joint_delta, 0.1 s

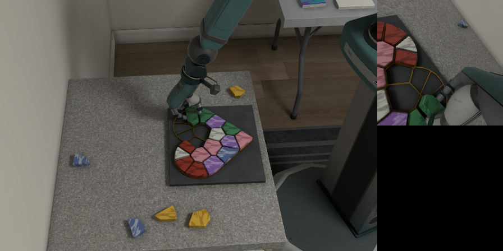R joints 21 52 103 8 -10, 532 -168 38, -37 2 -93, 91 -19 -36, 17, tips 14 24 124, 15 67 125, 7 45 63. Torso joints 787. Base. Camera 887 651 1063, -25 -59 -77, -92 39 0

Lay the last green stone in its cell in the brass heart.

R500488505507500510t500490500i500511500m500499503 B500500500
